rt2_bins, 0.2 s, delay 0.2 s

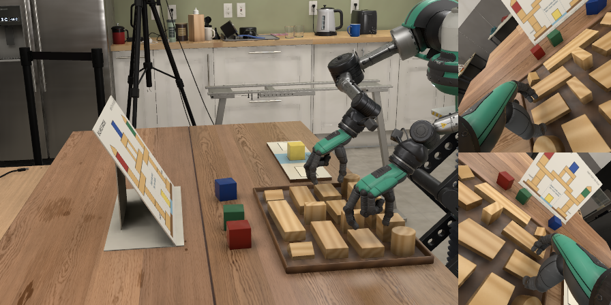R 451 68 65, 1 0 -100, 100 0 1, 57, tips 15 11 124, 24 82 125, 6 83 126, -10 40 66, -21 40 59. L 447 398 75, 0 0 -100, -100 -1 0, 56, tips 15 -11 124, 24 -82 125, 7 -82 125, -10 -40 66, -21 -39 60. Base. Camera 872 1543 580, -10 -96 -28, -99 11 -2

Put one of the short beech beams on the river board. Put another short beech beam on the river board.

0 126 126 120 129 128 128 105 128 128 128 128 128 128 128 128 128 128 128 128 128 128 128 130 124 118 128 128 128 107 128 128 128 128 128 128 128 128 128 128 128 128 128 128 128 128 128 128
